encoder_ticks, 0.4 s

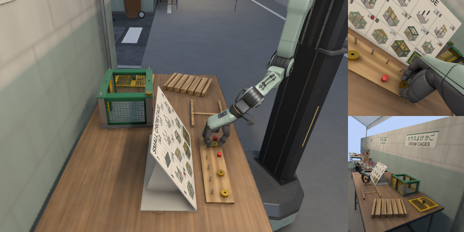R joints -29 -2 93 -32 -72 62, 519 133 31, 0 0 -100, 88 -48 0, 20, tips 20 35 148, 31 76 150, 8 74 149, -13 48 76. Torso joints 744. Base. Camera 1057 838 737, -35 -76 -55, -91 41 3
1722,2027,3108,1681,1227,2756,20,20,35,148,31,76,150,8,74,149,-13,48,76,744,0,0,2048

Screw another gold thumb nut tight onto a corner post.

1733,2021,3166,1693,1190,2716,5,21,47,145,30,68,148,8,68,147,-13,49,71,744,0,0,2048
